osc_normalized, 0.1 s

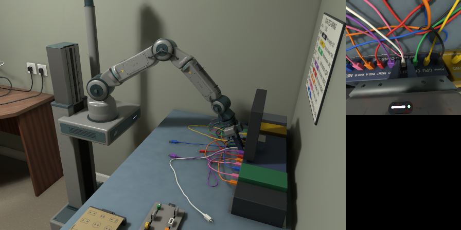R 770 47 53, 50 1 -86, -1 100 0, 18. Base. Camera 838 -1073 710, -31 85 -43, 93 36 3

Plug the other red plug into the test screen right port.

[-0.004, 0.004, 0.011, 0.000, 0.000, 0.000, 0.53, 0.000, 0.000, 0.000]
